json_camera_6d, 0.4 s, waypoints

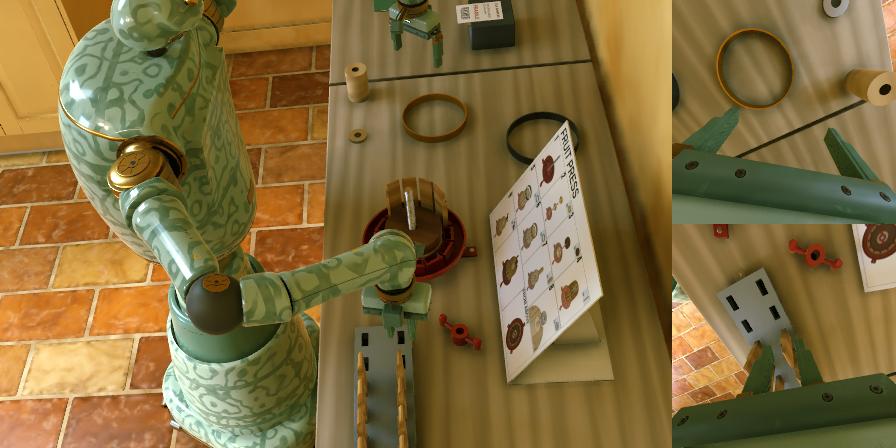R 115 189 1604, 13 66 74, 96 9 -25, 28. L 191 -400 2128, 14 66 74, -73 -43 52, 110. Base. Camera 1489, -13 -66 -74
{"right": {"position": [0.115, 0.189, 1.604], "rotation": [0.233, -0.749, 0.621, 0.963, 0.090, -0.253], "gripper": 0.028}, "left": {"position": [0.191, -0.400, 2.128], "rotation": [-0.666, 0.614, -0.424, -0.733, -0.433, 0.524], "gripper": 0.110}, "base": [0.000, 0.000, 0.000]}

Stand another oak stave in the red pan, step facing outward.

{"right": {"position": [0.113, 0.243, 1.619], "rotation": [0.022, -0.748, 0.663, 0.991, -0.073, -0.115], "gripper": 0.028}, "left": {"position": [0.191, -0.400, 2.128], "rotation": [-0.666, 0.614, -0.424, -0.733, -0.433, 0.524], "gripper": 0.110}, "base": [0.000, 0.000, 0.000]}
